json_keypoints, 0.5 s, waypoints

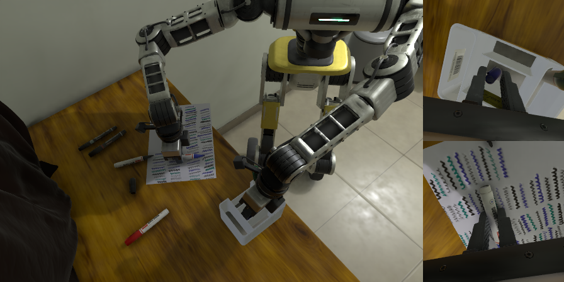R 398 -394 22, 0 3 -100, -99 -17 0, 14. L 554 -171 55, 17 -31 -94, -75 58 -32, 23. Camera 816 -174 766, -54 -15 -83, -15 99 -7
{"right": {"points": [397.5, -396.9, 141.9, 414.1, -391.0, 22.1, 381.0, -396.7, 21.9]}, "left": {"points": [534.0, -133.5, 167.4, 537.9, -158.2, 48.1, 569.9, -182.9, 61.9]}}

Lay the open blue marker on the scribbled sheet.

{"right": {"points": [397.5, -396.8, 138.5, 419.5, -390.3, 18.6, 375.5, -397.4, 18.4]}, "left": {"points": [534.1, -133.5, 226.5, 538.1, -158.2, 107.2, 570.1, -182.8, 121.0]}}
